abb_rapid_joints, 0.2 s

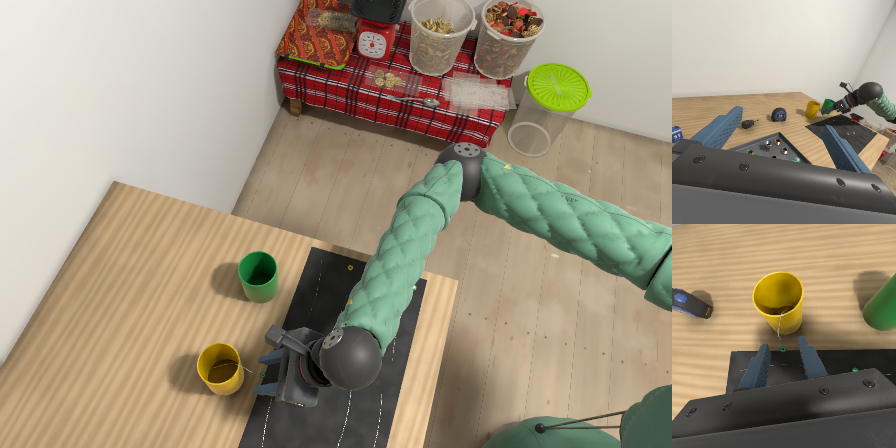R joints 73 27 -70 113 43 -91 -115, 796 41 877, 63 12 -76, 18 -98 0, 39. L joints 4 46 35 124 -83 61 -24, 626 508 1025, 77 -63 -7, -63 -77 -2, 110. Torso joints 479. Camera 650 242 1818, 11 -48 -87, -96 -29 4
T_ROB_R: MoveAbsJ [73.4,26.8,-69.5,112.6,42.8,-91.2,-115.1], vmax, fine, tool0;
T_ROB_R: g_MoveTo 39.2;
T_ROB_L: MoveAbsJ [4.2,45.6,34.5,124.4,-82.6,61.4,-23.9], vmax, fine, tool0;
T_ROB_L: g_MoveTo 110.0;
Set_torso [479.5];

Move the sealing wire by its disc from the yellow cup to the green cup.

T_ROB_R: MoveAbsJ [73.5,26.8,-69.5,112.5,42.9,-91.3,-115.1], vmax, fine, tool0;
T_ROB_R: g_MoveTo 7.2;
